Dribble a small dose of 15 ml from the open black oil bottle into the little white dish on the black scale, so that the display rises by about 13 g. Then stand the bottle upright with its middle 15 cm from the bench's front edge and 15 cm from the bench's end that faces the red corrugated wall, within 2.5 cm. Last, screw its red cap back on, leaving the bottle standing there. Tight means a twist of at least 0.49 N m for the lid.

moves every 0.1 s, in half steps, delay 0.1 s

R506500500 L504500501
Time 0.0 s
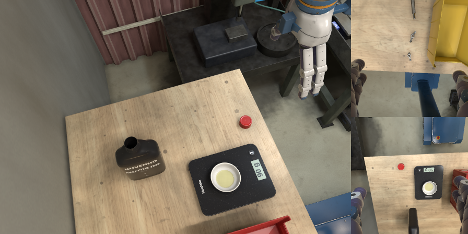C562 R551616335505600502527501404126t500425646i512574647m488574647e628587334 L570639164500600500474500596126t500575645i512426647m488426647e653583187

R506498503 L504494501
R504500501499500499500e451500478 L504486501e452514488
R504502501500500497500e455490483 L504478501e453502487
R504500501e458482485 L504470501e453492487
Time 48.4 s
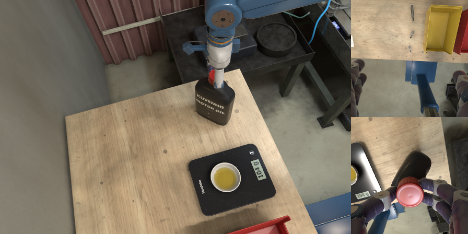C562 R517656356498600501497499600029t500476643i512522645m488522645e599575347 L571596163500600501474499596126t500575645i512426647m488426647e653540187

R510538507497506494500
R508540506497528494500
R507542507499552496500
R507544507499566496500
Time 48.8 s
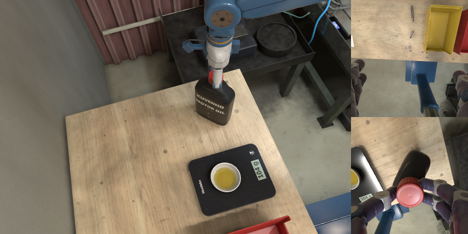C562 R517656355499600500510500599029t500476643i512522644m488522645e598576347 L571596163500600501474500596126t500575645i512426647m488426647e653540187

R507544507497568497500
R507544507497568497500
R507540507499564496500
R510540507497544494500
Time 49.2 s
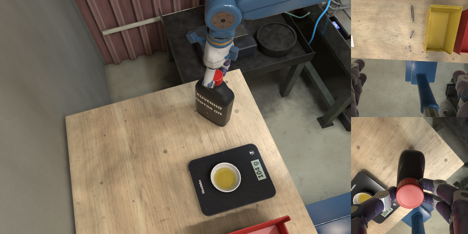C562 R516656356498600501553501585029t500476643i512521644m488522645e599576347 L571596163500600501474499596126t500575645i512426647m488426647e653540187

hold
hold
hold
R507544507
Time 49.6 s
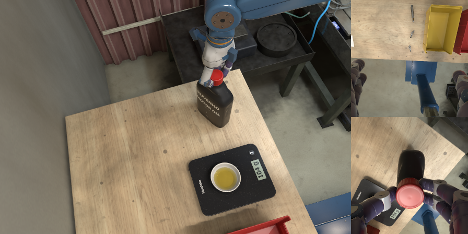C562 R516656356498600501563501578029t500476643i512521644m488522645e598576347 L571596163500600501474499596126t500575645i512426647m488426647e653540187

R507548507499508496500
R508548509499524496500
R508546509499542496500
R507546507496550496500
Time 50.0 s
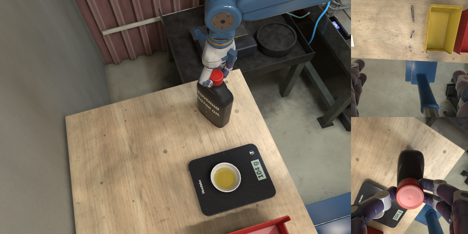C562 R517657356498600501570500572029t500476643i512521644m488522645e598576347 L572596163500600501474499596126t500575645i512426647m488426647e653540187

R507546507496550496500
R508546509499534496500
R508544509499516496500
hold
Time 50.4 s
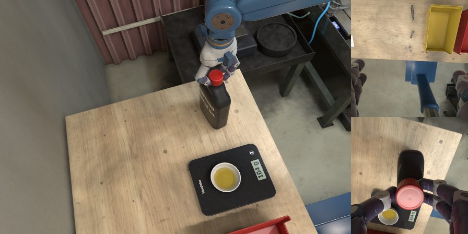C562 R516657355498600501585501552029t500476643i512521644m488522645e598576347 L571596163500600501474499596126t500575645i512426647m488426647e653540187

hold
R508522509t500516495i500488497m500488497
R508504509t500501500i500499500m500499500
R506502509t500498500i500502500m500502500
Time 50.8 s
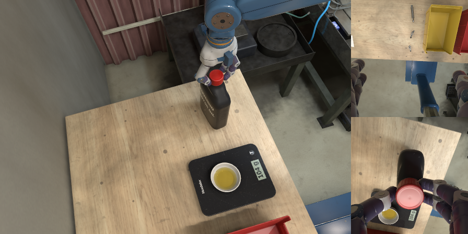C562 R517656356499600501586500552030t500475644i512521644m488522645e598576347 L571596163500600501474500596126t500575645i512426647m488426647e653540187

R508500506t500497500i500504500m500504500
R513492504t500489501i500512501m500512501
R514482503t500483501i500518502m500518501
R513466504t500487501i500514502m500516501
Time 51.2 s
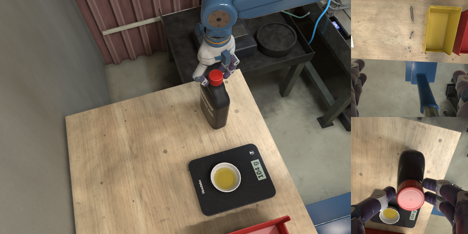C562 R516656356500600500586500551045t500468644i512529645m488531646e599575347 L569596164501600500474500596126t500575645i512426647m488426647e653540187

R511452503t500494501m500508501
R511436503i500503500m500501500
R511426503m500499500
R513428504i500501500
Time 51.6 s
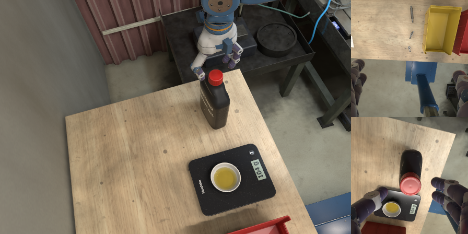C562 R516645356500600500586500550065t500458645i512540646m488542647e600572346 L570596164501600500474500596126t500575645i512426647m488426647e653540187

R514440503
R514466503
R513488502
Rt500499500
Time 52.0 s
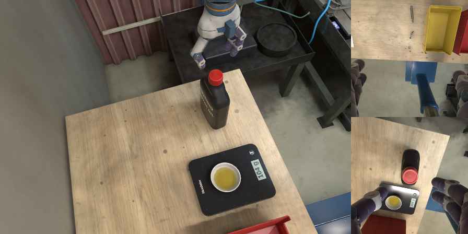C562 R516635356500600500586500551066t500458646i512541646m488541646e601569344 L570596164500600500474500596126t500575645i512426647m488426647e653540187

hold
R513500504
hold
hold
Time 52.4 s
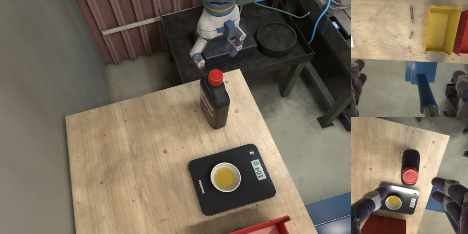C562 R516635356500600500586500551066t500458646i512541646m488541646e601569344 L570596164501600500474500596126t500575645i512426647m488426647e653540187

hold
hold
hold
hold
